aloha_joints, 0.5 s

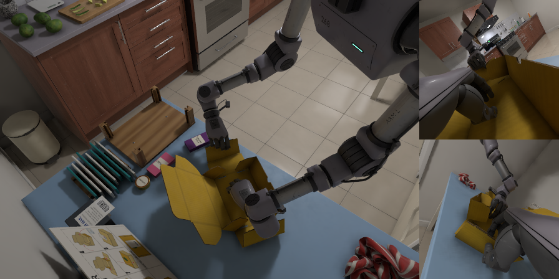R joints -4 11 81 69 -83 -100, 321 -173 45, 1 34 -94, 4 94 34, 0, tips 15 33 109, 21 47 107, 5 46 67, -12 41 57, -27 38 53. L joints -1 -7 72 57 -78 -104, 324 21 23, 1 -41 -91, -4 91 -41, 18, tips 15 -31 123, 22 -65 125, 5 -64 125, -12 -65 122, -32 -66 110. Torso joints 736. Base. Camera 548 478 963, -16 -61 -78, -94 32 -6
[-0.015, -0.115, 1.265, 0.991, -1.356, -1.817, 0.19, 0.015, -0.031, 0.123, 0.022, -0.065, 0.125, 0.005, -0.064, 0.125, -0.012, -0.065, 0.122, -0.032, -0.066, 0.110, -0.069, 0.197, 1.420, 1.210, -1.448, -1.744, 0.00, 0.015, 0.033, 0.109, 0.021, 0.047, 0.107, 0.005, 0.046, 0.067, -0.012, 0.041, 0.057, -0.027, 0.038, 0.053, 0.736, 0.000, 0.000, 0.000]

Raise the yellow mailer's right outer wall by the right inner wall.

[-0.003, -0.110, 1.218, 1.007, -1.338, -1.851, 0.49, 0.009, -0.003, 0.125, 0.022, -0.065, 0.125, 0.005, -0.065, 0.125, -0.013, -0.066, 0.122, -0.032, -0.066, 0.110, -0.109, 0.180, 1.559, 1.186, -1.478, -1.650, 0.00, 0.017, 0.048, 0.101, 0.020, 0.039, 0.101, 0.005, 0.046, 0.064, -0.012, 0.042, 0.056, -0.027, 0.040, 0.051, 0.735, 0.000, 0.000, 0.000]
